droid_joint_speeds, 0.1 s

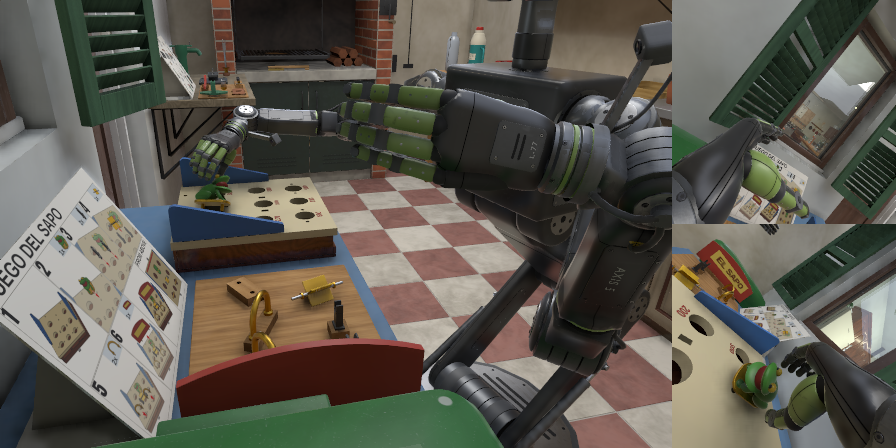R joints 19 66 -6 69 132 -64 -94, 514 -475 138, 55 27 -79, 41 74 54, 66, tips 15 6 125, 21 87 126, 4 88 125, -12 88 122, -27 88 110. L joints 43 21 28 108 80 -82 48, 492 265 430, 19 -98 -5, -94 -17 -29, 96, tips 15 12 123, 21 -106 124, 4 -106 125, -13 -107 122, -28 -104 102. Torso joints 306. Base. Camera 756 637 518, -43 -80 -41, -89 46 1

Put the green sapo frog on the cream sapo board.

[0.04, -0.19, -0.08, -0.05, -0.12, 0.08, -0.09, 0.37, 0.000, 0.000, 0.000, 0.000, -0.017, -0.001, 0.000, -0.013, -0.001, 0.000, 0.000, 0.000, 0.000, 0.000, 0.000, 0.00, 0.00, 0.00, 0.00, 0.00, 0.00, 0.00, 0.00, 0.000, 0.000, 0.000, 0.000, 0.000, 0.000, 0.000, 0.000, 0.000, 0.000, 0.000, 0.000, 0.000, 0.000, 0.000, 0.000, 0.000, 0.000, 0.00]
